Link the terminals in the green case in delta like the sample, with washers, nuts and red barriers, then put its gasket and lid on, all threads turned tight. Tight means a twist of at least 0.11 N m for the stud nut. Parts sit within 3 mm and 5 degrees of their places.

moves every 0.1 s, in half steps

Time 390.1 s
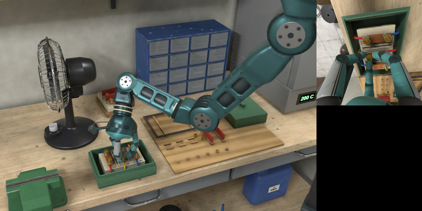C531 R473686478500600500523500597017t500482652i515509652m487508653e537638469

R500500500500544500500t500511495i486492492m514492491
R500502502500594500500t500514493i482490489m519489488
R500500500500620500500t500510495i485491491
R500498498502626500500t500507497i489494494m513492492
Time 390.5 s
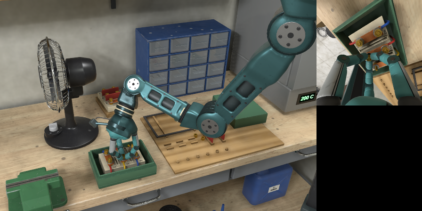C531 R473687478500600500568500573009t500487650i511506650m489507651e544642466

R500498498502626500500t500502499i497498498m504497498
R500498498500608500500t500499500i501500500m499500500
R500500500500526502500t500498500i501501500m499501500
R500500500500438500500t500498500i501501500m498501500
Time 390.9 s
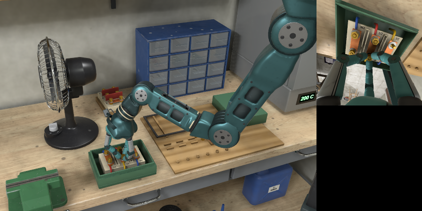C531 R473686478500600500598500519013t500486650i513507651m487507652e551646461

R500500500500386500500
R498500500500376500500t500496502i502501501m501499501
R498500502500374500500i502501501m503498501
R498500500500382500500m504498500
